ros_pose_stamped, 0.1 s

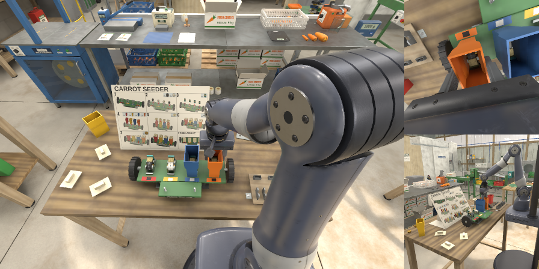R 392 122 151, -1 0 -100, -2 100 0, 51. Base. Camera 18 157 715, 65 2 -76, 4 -100 0
pose: {position: {x: 0.3924, y: 0.1225, z: 0.1507}, orientation: {x: 0.008, y: -1.000, z: -0.002, w: 0.004}}
gripper: {position: 0.0511}
base: {forward: 0.0000, left: 0.0000, turn_left: 0.000}

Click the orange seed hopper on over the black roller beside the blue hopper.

pose: {position: {x: 0.3939, y: 0.1224, z: 0.1533}, orientation: {x: 0.008, y: -1.000, z: 0.001, w: 0.006}}
gripper: {position: 0.0414}
base: {forward: 0.0001, left: -0.0001, turn_left: 0.000}
